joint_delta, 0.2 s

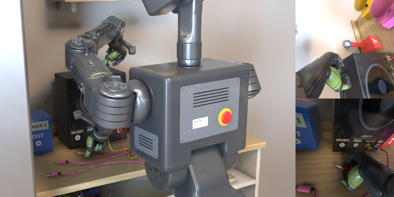R joints 61 8 -84 83 19 -82 120, 559 44 -5, 23 33 -92, 82 -57 0, 0, tips 18 35 105, 19 57 107, 7 44 66, -10 41 58, -21 39 53. L joints 104 -8 -86 46 75 -58 -21, 658 -122 303, 54 26 -80, -38 92 4, 16, tips 17 -25 107, 17 -69 108, 6 -44 74, -10 -40 66, -21 -39 59. Torso joints 460. Base. Camera -871 747 627, 80 -55 -25, -57 -82 0

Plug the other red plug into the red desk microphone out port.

R502500502502502497498500t504526481i506475480m500500497r500500499l500500499 L500500500500500500500499t500500500i500500500m500500500r500500500l500500500 B500500500
